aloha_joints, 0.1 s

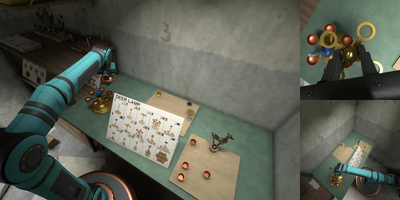R joints -4 -9 102 10 64 154, 646 76 266, 38 19 -91, 45 -89 1, 31. Camera -76 -372 805, 72 16 -67, 24 -97 2
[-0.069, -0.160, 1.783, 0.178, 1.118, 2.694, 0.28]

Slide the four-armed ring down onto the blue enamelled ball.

[-0.188, -0.179, 1.789, 0.136, 1.113, 2.811, 0.17]
